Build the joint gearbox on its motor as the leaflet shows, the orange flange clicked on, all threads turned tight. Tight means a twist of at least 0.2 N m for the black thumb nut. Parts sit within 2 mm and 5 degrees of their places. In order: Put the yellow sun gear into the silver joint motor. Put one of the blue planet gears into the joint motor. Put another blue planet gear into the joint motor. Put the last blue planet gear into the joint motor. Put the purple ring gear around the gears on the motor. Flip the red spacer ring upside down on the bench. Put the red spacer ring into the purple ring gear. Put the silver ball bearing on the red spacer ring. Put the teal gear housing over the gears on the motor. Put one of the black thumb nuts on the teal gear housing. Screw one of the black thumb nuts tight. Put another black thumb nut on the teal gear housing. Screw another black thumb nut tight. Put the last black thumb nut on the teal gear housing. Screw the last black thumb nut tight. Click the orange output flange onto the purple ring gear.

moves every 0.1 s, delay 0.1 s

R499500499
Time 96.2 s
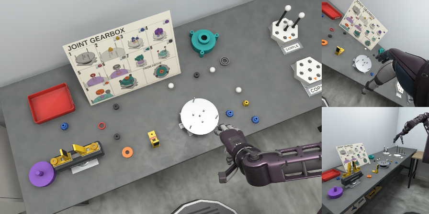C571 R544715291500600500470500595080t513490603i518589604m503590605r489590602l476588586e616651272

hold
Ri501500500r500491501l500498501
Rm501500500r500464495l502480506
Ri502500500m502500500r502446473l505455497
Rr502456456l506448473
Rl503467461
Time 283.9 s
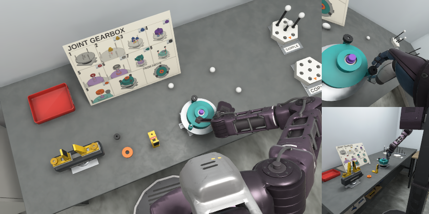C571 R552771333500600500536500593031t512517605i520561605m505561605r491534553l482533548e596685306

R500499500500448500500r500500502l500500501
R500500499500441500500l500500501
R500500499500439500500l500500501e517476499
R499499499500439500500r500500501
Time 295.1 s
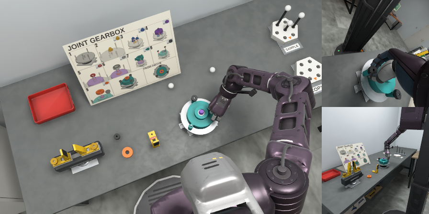C571 R552772333501600500438500422018t511523604i521554605m505555606r492534551l482533546e587679317

R499499500501560500500
R499500500501560501500
R499500500501560501500r500501498l500501499
R499499500501561500500
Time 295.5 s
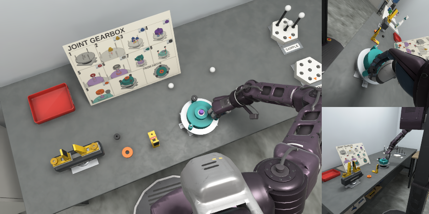C571 R552772333501600500400501493018t512523604i521553605m505554605r492534549l482533544e602676308

R498499500500561500500
R499500500501560500500
R499500500501560500500t504519495i498492498m500492497r499501499l500501500
R499500500501560500500
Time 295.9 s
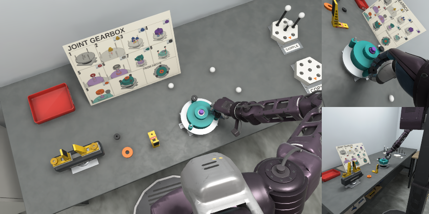C571 R552772333500600500429500570018t511523604i520553605m505554605r492535548l482534543e605673306

R499500500500560500500t503514496i499494498m500494498
R499500500500560499500t501505499i500498499m500498499r501500500
R499500499500552499500t499499500i500501500m500501500r501499500l500499500e478523503
R498500499500513499500t499497500i500503500m500503500
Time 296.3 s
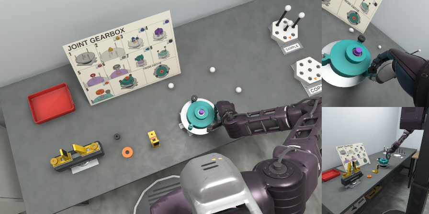C571 R552772333499600500505500600019t512522604i521554605m506554605r491536547l482535543e601682304

R498500500501471499500t500495500i500504500m500504500
R499500500501446500500t501495500i499506500m499505500r500498502l500500501e520477498
R500500499500439500500i499504500r500499505l501499504
R499499499500439500500t501499500m500502500
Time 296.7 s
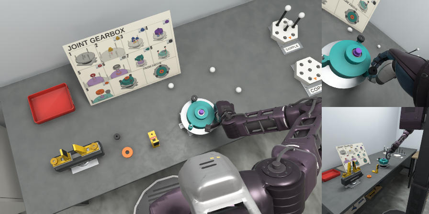C571 R552772334500600500487500599028t512518604i521559605m506559606r492534548l481534543e602680305

R498499500500438500500t500501500
R498499500500439500500t500501500r499501503
R500500500500439500500r499501503l500500501
R500500499499438499500l500500501
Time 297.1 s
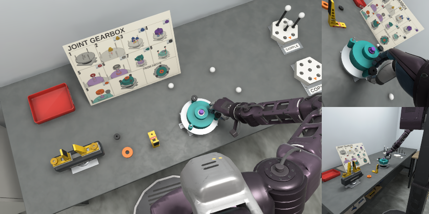C571 R552772334500600501418500557030t512517604i520561605m506561606r492534552l482533547e606673305

R501500499499438499500r500500502l500500501
R499499500500439500500l500500501
R499499500500439500500l500500501
R499499500500438500500l500500501
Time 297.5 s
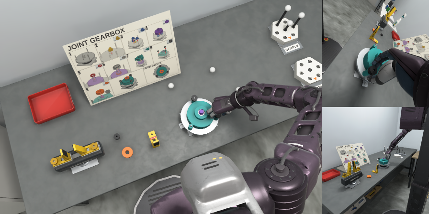C571 R552772333500600500403500477030t512518604i520561605m506561606r492534555l482533548e600676310

R499499499499439499500l500500501
R499499499499439499500
R499499500500439499500t500505500i500495500m500494500
R499499500500438499500
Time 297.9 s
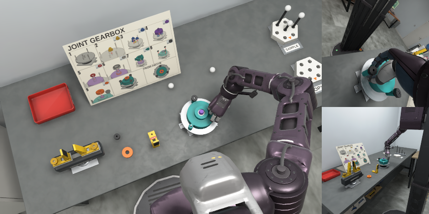C571 R552772333500600500452500412030t512518604i520561605m506561606r492534556l482533549e584679318

R499499500500442499500t500505500i500495500m500494500e465496515
R499499500500461499500t500499500i500495500m500494500
Rt500503499i500498499m500498499
Rt501510497i499495498m500496497r500500498l501500499
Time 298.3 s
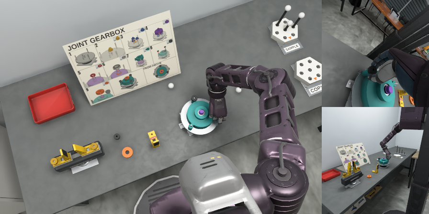C571 R552772333500600500522500403021t513521605i520556606m506555606r492534556l482533549e572678323

Rt501517495i499492497m499493496l501500498
Rt502517495m499491496r500500497
R499499499500512500500i499491498l500500498
R499499499500534500500r500500498l500500498
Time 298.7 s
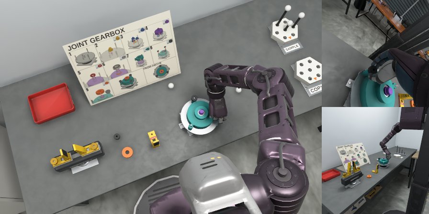C571 R552772333500600500525500403018t512524604i520555605m505555605r492534554l482533548e571678323

R500499499500552500500r500500498
R500499499500560500500m500492497r500500498l501501498
R499499499500561500500
R499499499500561500500t502516495r500500498l500501498
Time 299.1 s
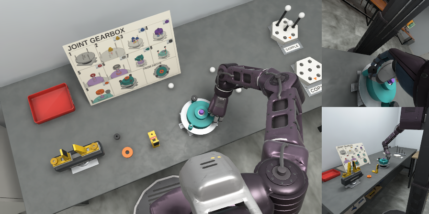C571 R552772333500600500466500406018t512523604i520555605m505554605r492534551l482533546e580679320

R499499499501561500500e542492479
R499499499501560501500
R499499499501560501500r500501498l500501499
R499499499500561501500
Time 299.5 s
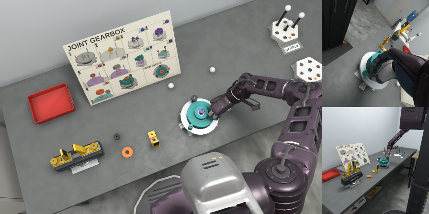C571 R552772333501600500407501463018t512523604i520555605m505554605r492534549l482534544e597676312

R499499499500560501500
R498499499501560500500
R498499499501560500500
R498499500501560500500r500501499
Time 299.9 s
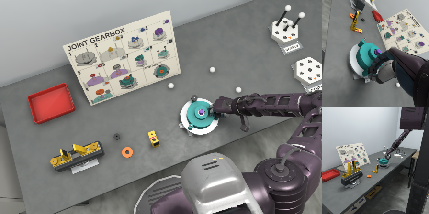C571 R552772333500600500410500544018t512523604i520554605m505554605r492535548l482535543e605673306

R499500500500561500500
R499500499500560500500
R499500499500561500500t501509498i499496499m500497499
R498500500501560499500t500499500i500499500m500499500r500499500e477526502
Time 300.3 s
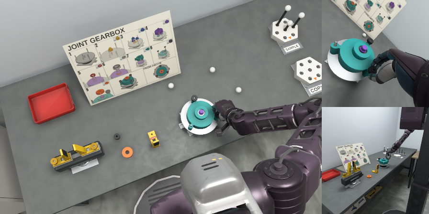C571 R552772333500600500473500596018t512523604i520554605m505554605r492536547l482535543e604679303

R498499499501535499500t500498500i500502500m500502500
R498500499500491499500t500496500i500504500m500504500
R499500499500456500500t501496500i500505500m500504500
R500499499500441500500m500503500e520474500
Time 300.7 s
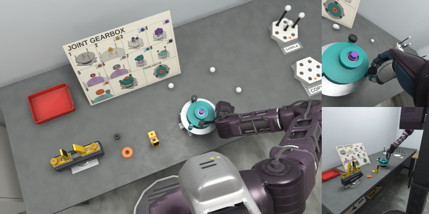C571 R552772334500600500516500599023t511520604i520556605m505556605r492535547l482535543e600684304

R500499499500438500500t500499500i500503500m500503500r500500503l500499501
R498499500500439500500r500499503l500500503
R498499500500439500500t501500500r500499506l500499503
R498499499500438500500l501498503
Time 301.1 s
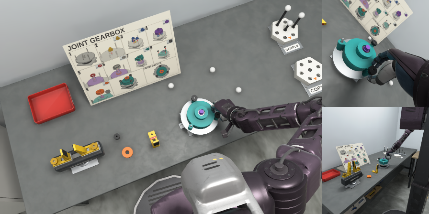C571 R552772334501600500440500580030t512518604i520560605m505560605r492534549l482535544e606675304

R500499498499438500500l501498503
R500499499499438500500r500500502l500499503
R499499500499438500500e478511514
R499500500499438500500r500500501
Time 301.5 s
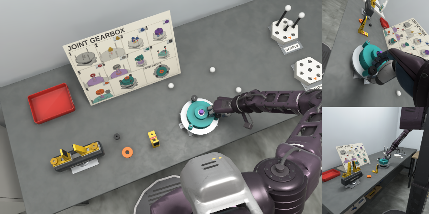C571 R552772333500600501400500508030t513518604i520561605m505560605r492534554l482533548e603674308

R499500499499439499500l500500501
R498499499500439499500
R498499499500439499500
R499499499500438499500
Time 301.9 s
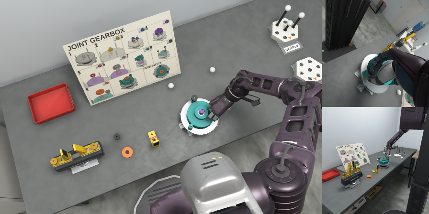C571 R552772333500600500427500432030t513518604i520561605m505560605r492534555l482533550e590678315

R499499500499438499500t500504500i499495500m500495500
R499499500499439499500
R499499500500452499500t500504500i500495500m500495500e472496512
R499499499500474499500t500504500i500495500m500495500
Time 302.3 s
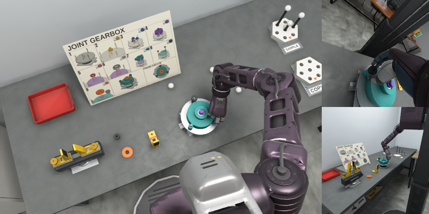C571 R552772333500600500502500400024t513520604i520557605m505557605r492534555l482533550e575680321

R500499500500491500500i500499500m501500500
R500499500t500499500i500498499m500499499
Rt500506498i499495498m500496498
R499499499500504499500t501513497i499491498m500492497r500500498l501500498
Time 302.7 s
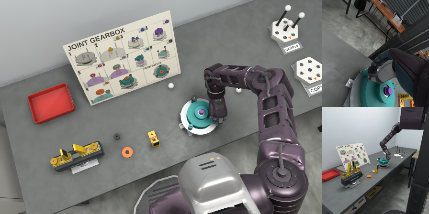C571 R552772333500600500525500403022t513522604i520557606m505556606r492534555l482533550e571678323

R499499499500523499500t502517495i499490498m500490497
R499499499500545500500r500500497
R500500499500558500500t502517495i498490497l500500498
R500499499500560500500m499491496r500500498
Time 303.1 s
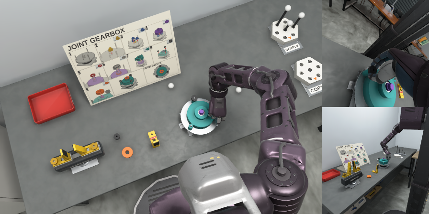C571 R552772333501600500496500400019t513523604i521555606m505554605r492533553l483533548e575679321

R499499499501560500500r500500498l500500498
R499500499501561501500t503517495r500500498l500501498
R499500499501561501500
R499499500500561501500m500492497r500500498l500501498
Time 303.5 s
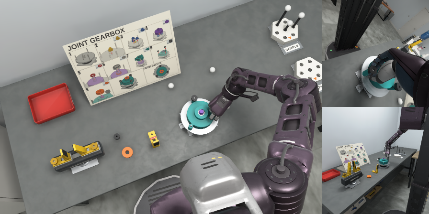C571 R552772333501600500424501435018t513523604i520555605m505554605r492533550l482533546e591678315

R499499500500562500500
R499499499501561500500
R499499499501560501500r499501499l500501499
R498499499501560501500e508495495
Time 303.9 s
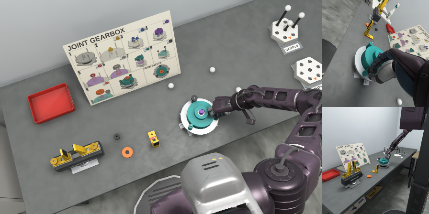C571 R552772333501600500401501514018t513523604i520555605m505553605r492533549l482534544e604675307

R498499499501561500500
R499500499500560500500
R499500499500561500500r500501499e492518496
R499500499500560500500t501514496i499494498m500495498
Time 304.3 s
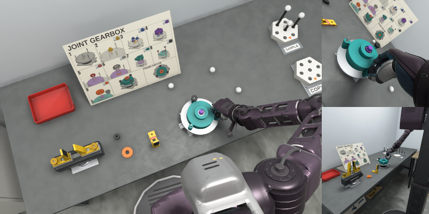C571 R552772334500600500445500583018t513522604i520554605m505553605r491534548l482535543e605675304

R498500499500560499500t500505499i500498499m500498499r500501500e479525502
R498500499500553499500t500499500i500501500m500501500r500499501
R498500499501514499500t500497500i500503500m500503500
R498500499501471500500t501495500i500505500m500504500e511487500
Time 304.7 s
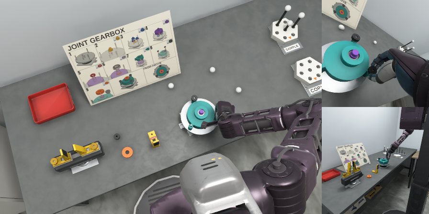C571 R552772333500600500522500598021t512521604i520555605m505555605r492535548l482535543e599684305

R499499500500445500500t501495500i500506500m500506500r500500502l500498502
R500499499500439500500t500498500i500504500r500501504l501498503
R499499499500439500500i500501500r500500504l500499504
R498499499500438500500
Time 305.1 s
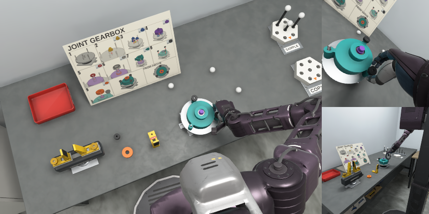C571 R552772334500600500467500595031t513517604i520561605m505560605r492534550l482533545e604678304

R498499499500438500500r500500502l500500502
R499500499499439500500m501500500r500500502
R500500499499438500500l500500501e490507506
R500500499499438500500r500500502l500500501
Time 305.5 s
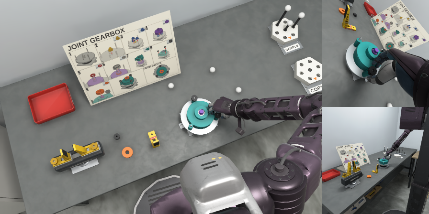C571 R552772334500600501408500539031t513517604i520561605m505561605r492534553l482533548e605674306

R500500498499438499500l500500501
R498499499500439500500l500500501
R498499499500439500500
R498499499499438499500l501500501
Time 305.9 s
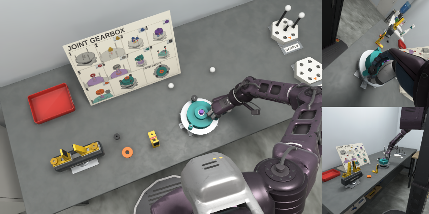C571 R552772333500600501409500458031t513517604i520561605m506561605r492534555l482533549e596678311

R499499499499438499500
R499499500500439499500t500505500i500495500m500495500
R499499500500439499500
R499499499500442499500t500505500i500495500m500495500e464494516
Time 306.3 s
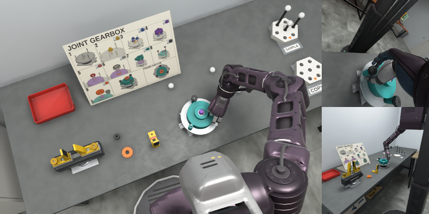C571 R552772333499600500471500404029t513518604i520560605m506560605r492534555l482533550e580680319

R499499499499461499500t500504500i500495500m500495500
Rt500499500i500495500m499500500
R499499500500496499500t500504499i500497499m500498499
Rt500511497i499495498m500495498r500500498l500500499
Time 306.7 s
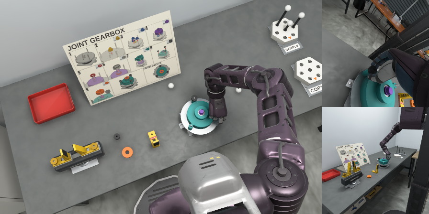C571 R552772333500600500525500403021t513521605i520556606m505556606r492534555l482533550e571678323

Rt501518495i498492497m500492497l500500498
R499499499500513500500t501512497i499493498m500494498r500500497
R499499499500535500500l501500498
R500499499500552500500r500500498l501500498
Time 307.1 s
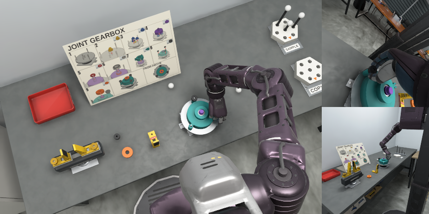C571 R552772333500600500520500402019t513524604i520556605m506556605r492534553l482533548e571679323

R500499499501559500500r500500498
R499499499501561500500r500500498l500500498
R499499499500561501500t502513496i498492498m499493497r500500498l500500498
R499499499500560501500t502515495i498491497m499492496r500500498e542492479
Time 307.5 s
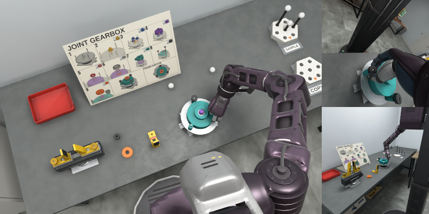C571 R552772334501600500447501415019t513523604i521556605m506556605r492534551l483533546e584679318

R499499499501560500500t502516495m499492497r500500498l500500498
R499499499501560500500r500501498
R499499499501560501500l500501499
R499499499501560501500
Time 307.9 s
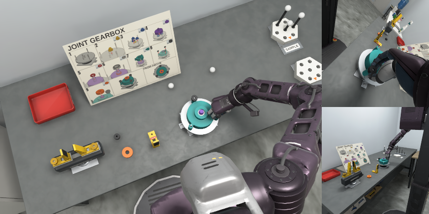C571 R552772334501600500401501483019t513523604i520555605m505554605r492534548l482533544e600676310

R498499499500561501500
R498499499500560500500r499501499l500501499
R498499499501560500500
R498499499501559500500
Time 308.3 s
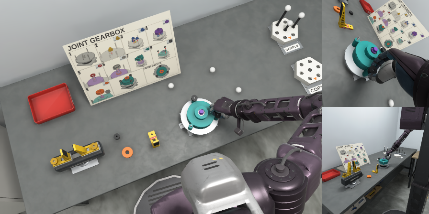C571 R552772333500600499422500563019t513523604i520555605m505554605r492535548l482534543e606674305

R498499499501560500500
R498500500500560500500t501509498i499496499m500497499e482524500
R498500500500559499500t501500500i500499500m500499500
R498499499t500498500i500502500m500502500
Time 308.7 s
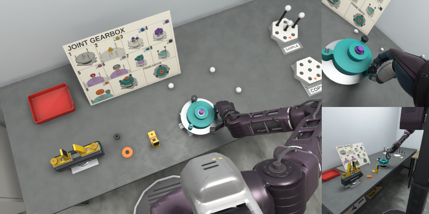C571 R552772333499600500494500600019t512523604i520555605m505554605r491536547l482535543e602682303

R498500499501490499500t500496500i500504500m500504500
R499500500500455500500i500504500e517480500
R500499500500442500500
R499499499500438500500m500502500r500499503l500498502
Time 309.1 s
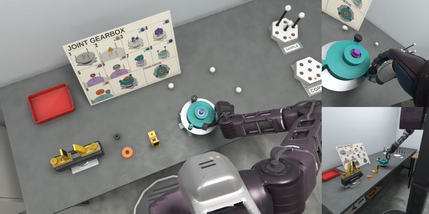C571 R552772334500600500498500600026t512519604i520558605m505558605r491536547l482535543e602682303

R498499499500438500500i500501500m500502500l500498505
R498499499500438500500i500501500r501498504l500499503
R499499500500438500500r500499505l501500502
R500500499499438500500l501500501e492501508
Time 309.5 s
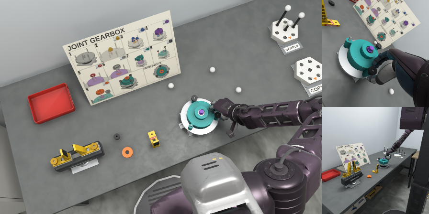C571 R552772333500600500425500566029t512518604i520560605m505560605r491534550l482533546e606674304

R500500499499438500500
R501500498499438499500r500500502l500500501
R499499499500438500500l500500501
R498499500500439500500m500501500l500500501
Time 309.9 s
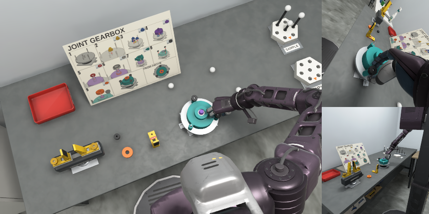C571 R552772333500600500401500487030t512518604i520560605m505560605r491533554l482533547e601676308

R498499500500439499500l500500501
R499500499499438499500t500505500i500496500m500495500l500500502
R500499499499438499500m500495500
R500499500499451499500t500505500i500495500m500495500e464500516
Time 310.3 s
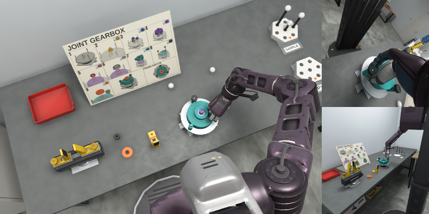C571 R552772333500600501443500418028t512519604i520560605m505560605r492533555l482533549e586679317

R499499500500472499500t500502500i500495500m500495500
Rt501500500i500499500m501500500
R500499499t501507498i499497499m500497499
Rt501514496i499494498m500495497r500500498l500500498
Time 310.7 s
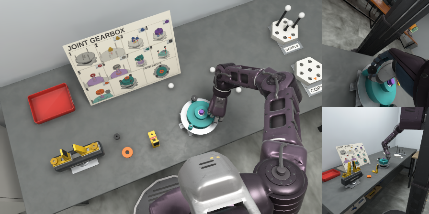C571 R552772333500600500484500401021t513521605i520556606m505555606r492533555l482533550e577679321

R500500499500504500500t502520493i499490497m499491496l501500498
R500500499500523500500t503526489i498486495m499487494r500500497
R500499498500544500500t503526489i498486495l501501498
R500499498500557500500t504526489i498485495m500487495r500500498
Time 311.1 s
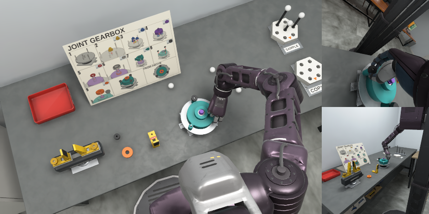C571 R552772334500600500472500404017t512525604i520556605m504554604r492533553l482533548e579679320

R500499498500561500500r500500498l500500498
R499499498500561500500t506526489r500500498l500500498
R499499498500561500500r500500498
R499499498501560500500
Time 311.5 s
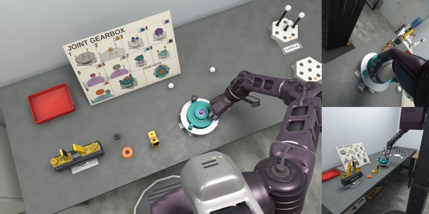C571 R552772334501600500411501454016t510525604i521555605m504553605r492533551l482534546e595678312

R499499498501561501500t506527489r500501498l500500498
R498499498500561501500
R497499498500560501500
R497499499500560500500
